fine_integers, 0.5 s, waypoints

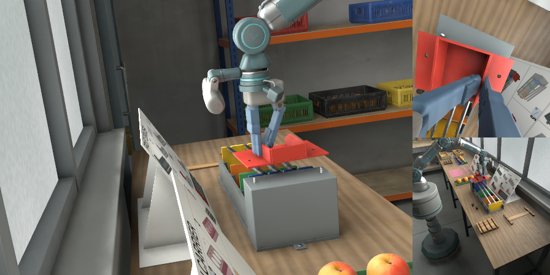R 367 -586 1036, 0 -1 -100, 66 -75 0, 3. Base. Camera 1349 -153 1343, -84 -48 -24, -47 87 -11
36651,-58563,103583,29345,11033,-55,315,0,0,0

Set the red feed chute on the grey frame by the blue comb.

37876,-57799,103417,29796,9885,56,0,0,0,3
